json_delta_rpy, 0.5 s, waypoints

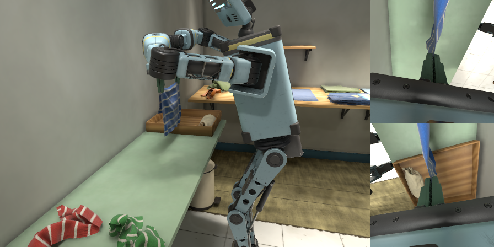R 414 -57 303, 0 0 -100, 100 -1 0, 2. L 418 179 305, -1 0 -100, -100 1 1, 2. Base. Camera -32 1307 548, 27 -91 -32, -96 -28 -3

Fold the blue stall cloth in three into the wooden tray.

{"right": {"position": {"x": 15.2, "y": -82.1, "z": 6.9}, "rotation": {"roll": -0.1, "pitch": 0.0, "yaw": 0.0}, "grip": 0.01}, "left": {"position": {"x": 13.9, "y": -82.6, "z": 6.7}, "rotation": {"roll": 0.2, "pitch": -0.4, "yaw": 0.0}, "grip": 0.00}, "base": {"forward": 0.0, "left": 0.1, "turn_left": 0.0}}
